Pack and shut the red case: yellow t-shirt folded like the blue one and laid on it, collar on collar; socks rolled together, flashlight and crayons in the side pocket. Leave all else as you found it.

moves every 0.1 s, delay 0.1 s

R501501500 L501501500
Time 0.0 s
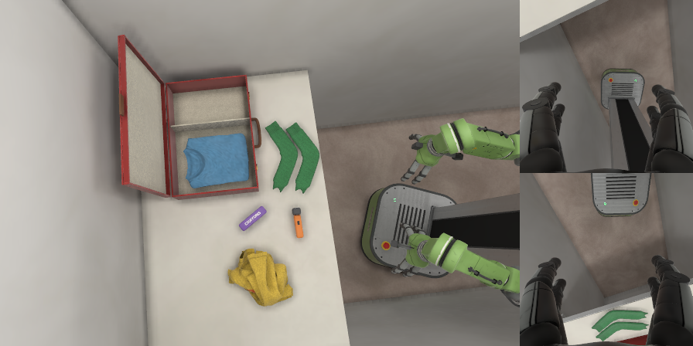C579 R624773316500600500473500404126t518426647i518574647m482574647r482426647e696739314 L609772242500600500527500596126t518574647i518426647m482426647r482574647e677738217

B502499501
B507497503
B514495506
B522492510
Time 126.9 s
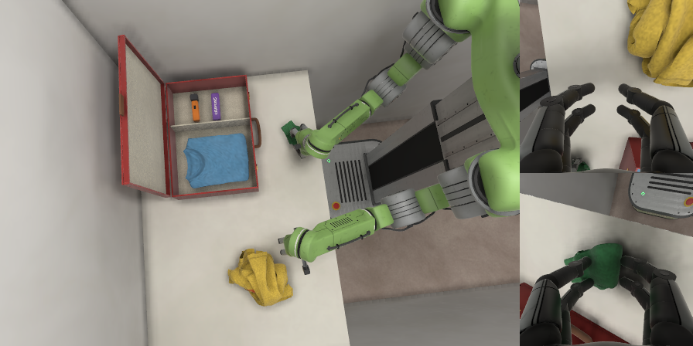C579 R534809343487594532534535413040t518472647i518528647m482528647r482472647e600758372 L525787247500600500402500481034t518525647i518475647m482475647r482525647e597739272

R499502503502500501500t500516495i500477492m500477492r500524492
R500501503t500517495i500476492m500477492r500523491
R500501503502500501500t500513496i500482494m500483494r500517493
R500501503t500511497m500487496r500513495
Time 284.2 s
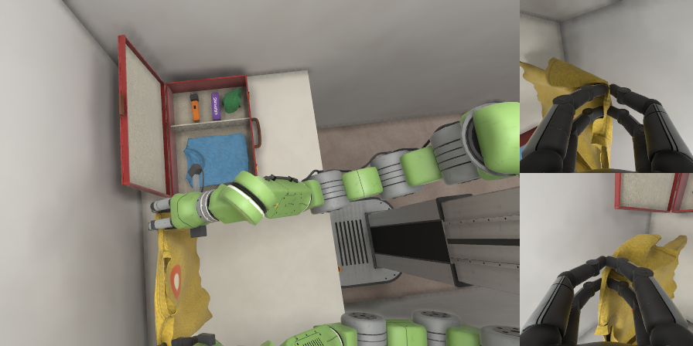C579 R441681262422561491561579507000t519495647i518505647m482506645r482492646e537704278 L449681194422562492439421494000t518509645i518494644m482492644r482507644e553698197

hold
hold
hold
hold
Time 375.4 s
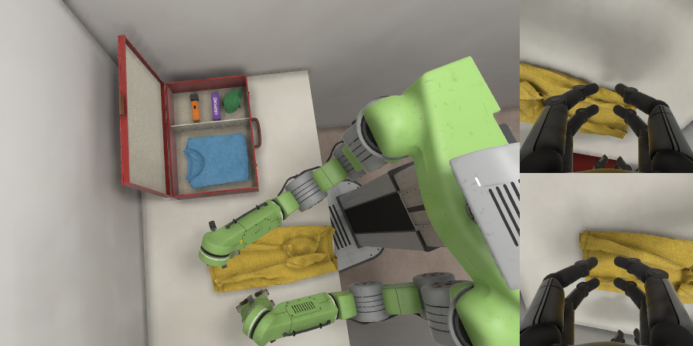C579 R463784240495600492594507535022t519481646i518519646m482519646r482481647e530743285 L490784200491600503413494452022t519519647i518481647m482481647r482519647e570742209

R500500503501490501500
hold
hold
hold
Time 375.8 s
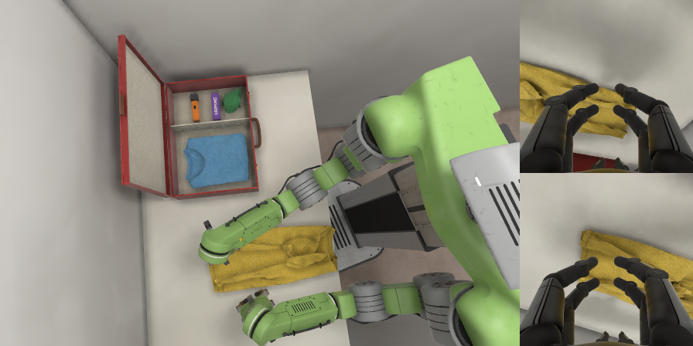C579 R463784242495600493587508548022t519481646i518519646m482519646r482481647e530742286 L490784200491600503413494452022t519519647i518481647m482481647r482519647e570743209

B501503495
B503511482
B506522463
R501501498500500500500 B509532448
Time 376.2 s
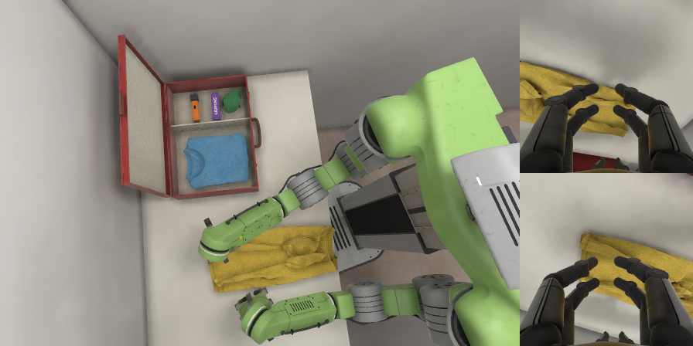C579 R463784244495600493589508545022t519481646i518519646m482519646r482481647e531742285 L488784202491600502411493455022t519519647i518481647m482481647r482519647e569743208

R501501496 B511537439
B511538438
B510534444
B507526458
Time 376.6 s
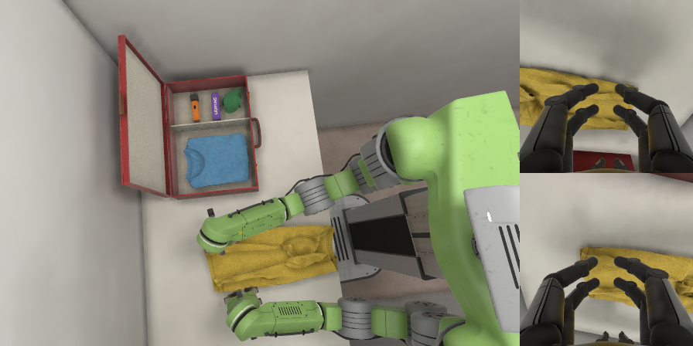C579 R462784251494600494595508529022t519481646i518519646m482519646r482481647e535742281 L479785204492600505405494470022t519519647i518481647m482481647r482519647e560743199

B504514477
hold
hold
hold
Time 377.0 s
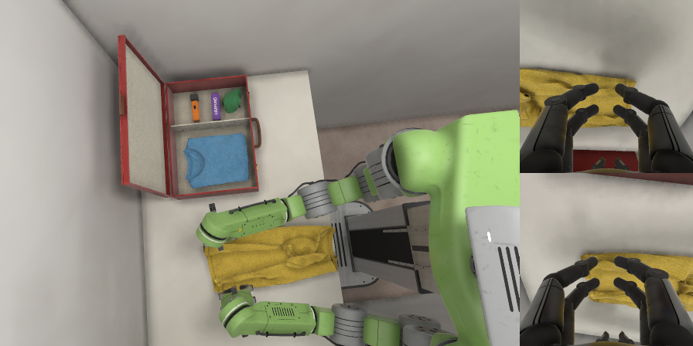C579 R461784254494600494597508524022t519481646i518519646m482519646r482481647e537742279 L476784206492600505403494476022t519519647i518481647m482481647r482519647e555742195

hold
hold
hold
hold
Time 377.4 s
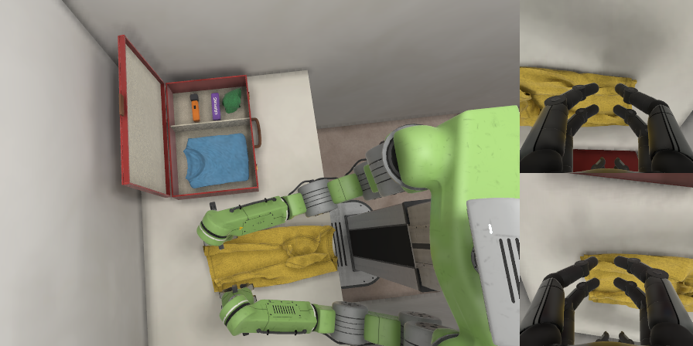C579 R462784254494600494597508524022t519481646i518519646m482519646r482481647e537742279 L476784207492600505403494476022t519519647i518481647m482481647r482519647e555743195

hold
hold
R496508495500500499500i500501500m500501500r500499500 L494507503500500499500i500499500m500499500r500501500
R491515488500500498500t500499500m500502500r500498500 L486515505501499498500t500501500r500502500
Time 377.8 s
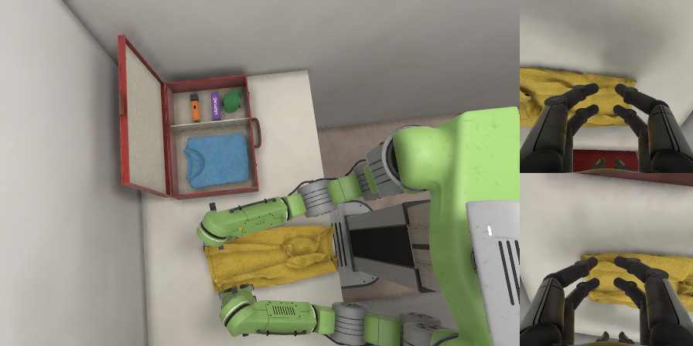C579 R461784254494600494597508524022t519481646i518519646m482519646r482481647e537742279 L476784207492600505403494476022t519519647i518481647m482481647r482519647e556743195

R487519485499500498500 L481519506501499498500
R487519485499501498500t500498500i500502500m500502500r500498500 L480519506501499498500t500502500i500498500m500498500
R489519486499501498500 L482518506501499498500
R490518486499500498500t500498500i500502500m500502500r500498500 L483517506501499498500t500502500i500498500m500498500r500501500
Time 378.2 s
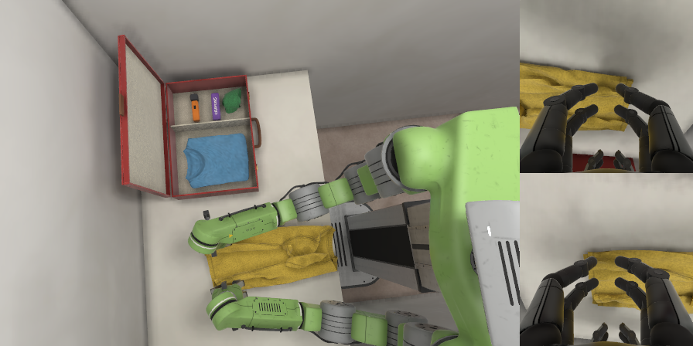C579 R456792248498600494597503523025t519479646i518521647m482521646r482479647e531742276 L468792209497600506403498475025t519521647i518480647m482479647r482521647e548743196

R491517487499500498500m500501500r500499500 L485517506
R492516489 L487517506501499499500
R495516492 L491517504
R497516494 L494515503
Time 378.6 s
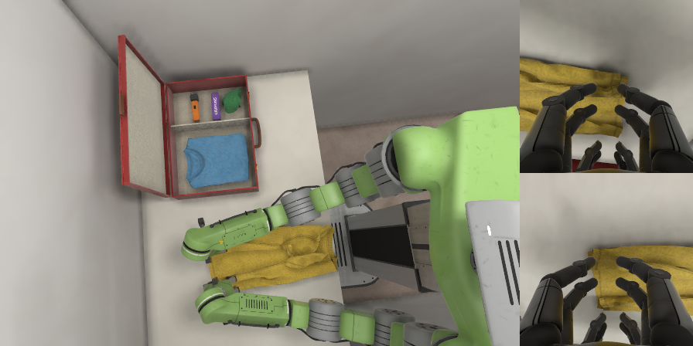C579 R452799243501600493597501523028t519478646i518522647m482522646r482478647e525741273 L462799212500600507404502474028t519522647i518478647m482478647r482521647e540743197

R499515496 L498515503
R501513498 L501513502
R502509499500500500500 L501508501
hold
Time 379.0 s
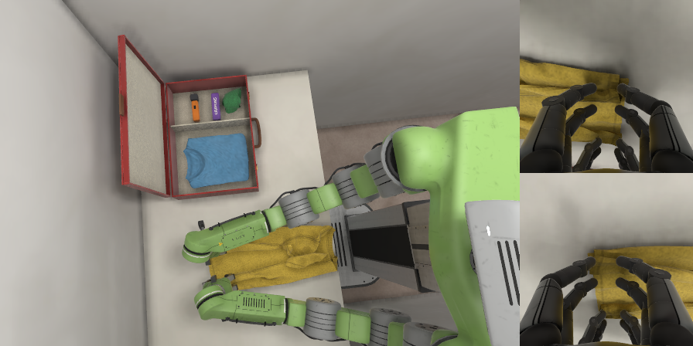C579 R451805241501600493597501523028t519478646i518522647m482522646r482478647e524742272 L461805212500600507404502474028t519522647i518478647m482478647r482521647e538744198

hold
hold
R502504501 L503505501
R503508501 L504509501
R503511501 L505511501
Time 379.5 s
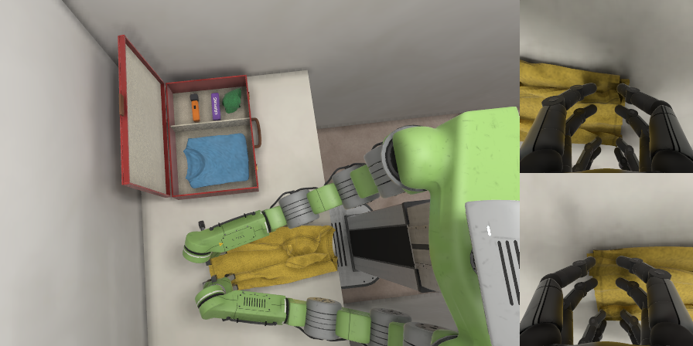C579 R452806241501600493597501523028t519478646i518522647m482522646r482478647e524743272 L461806213499600507404501474028t519522647i518478647m482478647r482521647e538745198

R502510500 L504510501
R502508500 L503508501
R501505500 L502505501
R501504500 L501504500
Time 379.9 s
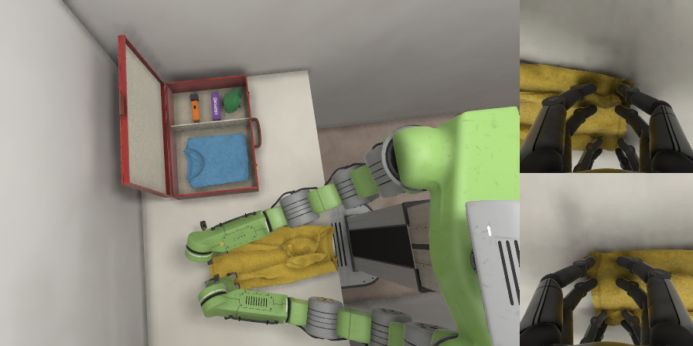C579 R452810241501600493597501523028t519478646i518522646m482522646r482478647e525744272 L462810213499600507404501474028t519522647i518479646m482478647r482521647e540746198

R501504500 L501505500
R501504500
hold
Li500499501
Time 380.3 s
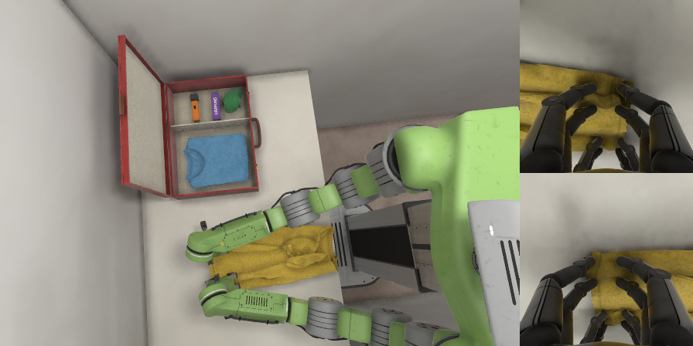C579 R452810241500600493597501523028t519478646i518522646m482522646r482478647e524744272 L462810213499600507404501474028t519522647i518479646m482478647r482521647e539746198

Rt500502501i500499501m500499500r500501500 Lt500498500i500500501m500501500r500499500
Rt500507498i500489497m500488496r500512496 Lt500494499i500507499m500508498r500492498
R502504501t500516494i500477491m500476490r500524490 L502504500t500489496i500515495m500516494r500484494
Rt500519492i500472488m500472488r500528487 Lt500487495i500518493m500519493r500481492
Rt500510497i500486495m500487496r500514495 Lt500493498i500510497m500510497r500490497
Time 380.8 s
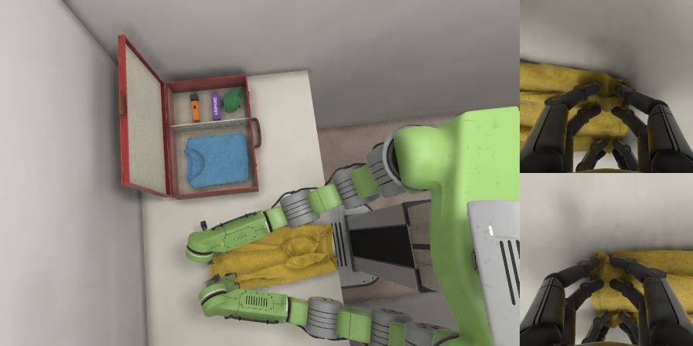C579 R452811241501600493597501523004t519489643i518508642m482508641r482492642e524744272 L462810213499600507404501474012t519514644i518487644m482488643r482511644e539746198

Rt500502501i500497501m500495500r500505500 Lt500499501i500501501m500500501r500499501
Rt500500502i500500502m500498501r500503501 Lt500502502i500497503m500498502r500501502
Rt500499501i500501502m500500501r500501501 Li500497503m500498502r500502502
Rt500499501i500502502m500500501 Li500497502m500498502
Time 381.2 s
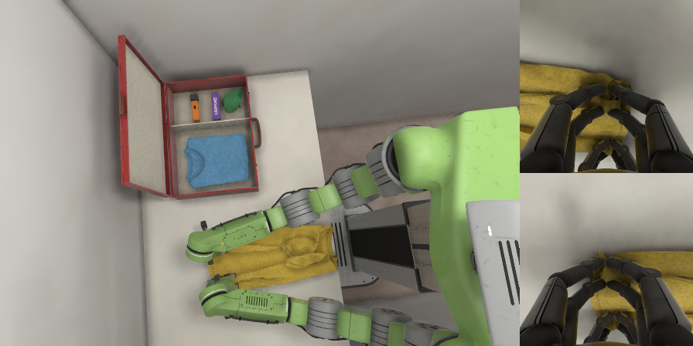C579 R452810241500600493597501523001t519490644i518507643m482508644r482492644e525744272 L463810213499600507404501474005t519511644i518491643m482490644r482509644e540746198

Rt500498501i500504501m500502501r500498501 Lt500503501i500496501m500497501r500503501
R501502500t500494502i500507502m500507502r500493502 L502503501t500505502i500493502m500494502r500506502
R502502500t500492502i500510502m500510502r500490502 Lt500507502i500491503m500492502r500508502
Rt500492502i500509502m500509502r500491502 Lt500507502i500491503r500507501
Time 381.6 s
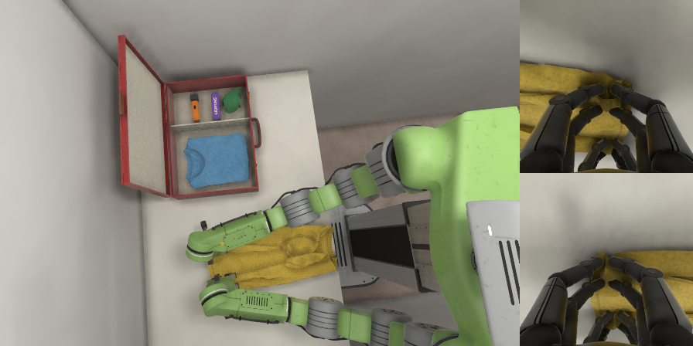C579 R452810241500600493597501523008t519488645i518512645m482512645r482489645e525744272 L463810213499600507404501474008t519513645i518489644m482486646r482513646e540746198

Rt500493502i500508502 L501503500t500507502i500491503
Rm500501501r500499501 Lt500504502m500500501r500501500
Rt500498501i500502501m500499500r500502500 Lt500504502i500492503m500501500
Rt500505499i500493498m500491497r500509497 L502504500i500492503
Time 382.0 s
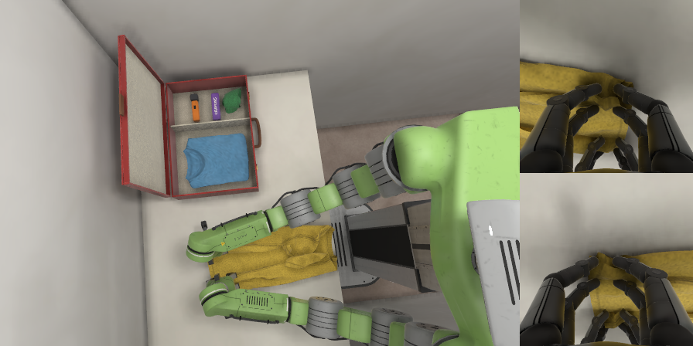C579 R453810241500600493597501523019t519482646i518517646m482518647r482482647e525744272 L463810213499600507404501474015t519516646i518486645m482482647r482518646e540746198

R502503501t500511497i500485495m500485494r500516494 L503504500i500492503
Rt500512496i500483494m500483493r500516493 Li500491503
Rt500506498i500491497m500492497r500508497
Ri500497499m500496499r500504499 Lt500501501i500496502m500502500r500498500
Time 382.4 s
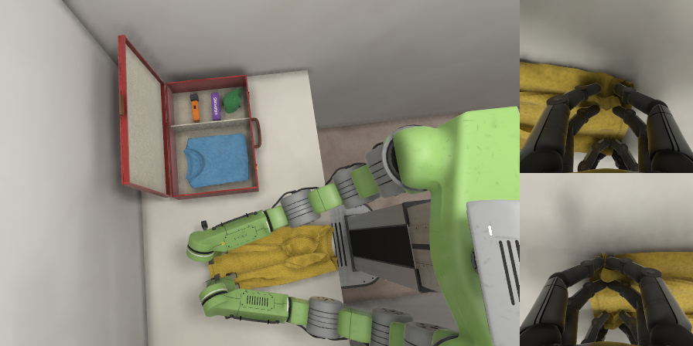C579 R453811242500600493597501523001t519490644i518507643m482507643r482493643e525745272 L463810213499600507404501474016t519517646i518485646m482483647r482518646e540746198

Rt500501500i500500501m500499500r500501500 Lt500494498i500506498m500510496r500492497
R502502500t500497501i500505502m500504502r500496502 Lt500488495i500516494m500518492r500483493
Rt500495502i500508503m500508503r500492503 L503504500t500485494i500520492m500521491r500479491
Rt500494502i500509503m500508503r500491503 Lt500491497i500512496m500511496r500488496
Rt500494503i500508503r500494502 Lt500496499i500505499m500505499r500495499
